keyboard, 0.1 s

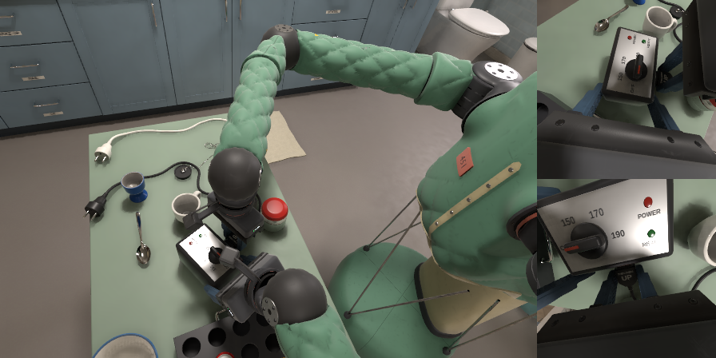R -17 601 325, 1 100 -2, -72 2 69, 33. L -26 589 238, -48 74 46, 69 0 72, 76. Camera 1440, 7 77 63, 100 -9 0

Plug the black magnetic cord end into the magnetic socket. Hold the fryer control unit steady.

R> x10 L> x10
